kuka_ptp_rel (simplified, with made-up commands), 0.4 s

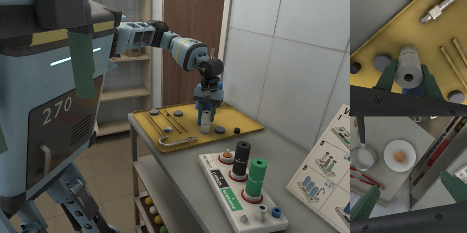R joints 15 134 31 119 140 -87 41, 320 -290 431, 0 0 -100, 0 100 0, 110. L joints 90 85 -91 113 -99 74 -68, 365 465 77, 0 1 -100, -99 13 0, 40. Torso joints 473. Base. Camera 500 -466 536, -25 86 -44, 95 30 4

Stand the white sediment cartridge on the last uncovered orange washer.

R: PTP_REL {A1 0.08, A2 -0.07, A3 -0.03, A4 0.06, A5 -0.02, A6 -0.03, A7 0.01}
L: PTP_REL {A1 1.22, A2 0.81, A3 1.62, A4 1.09, A5 1.22, A6 2.56, A7 -0.10}
L: GRIP(31.0)
